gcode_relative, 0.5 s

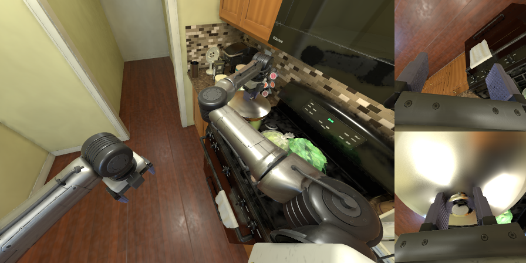R 326 -721 1221, 0 -1 -100, -46 -89 1, 40. L 443 -70 1232, 0 0 -100, 0 -100 0, 94. Base. Head -54 50. Camera 205 -62 1655, 37 -52 -77, -81 -58 0

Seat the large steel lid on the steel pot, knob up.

T1 G91 G1 X0.6 Y-3.5 Z-8.3 A0.0 B0.0 C0.0 S30.2
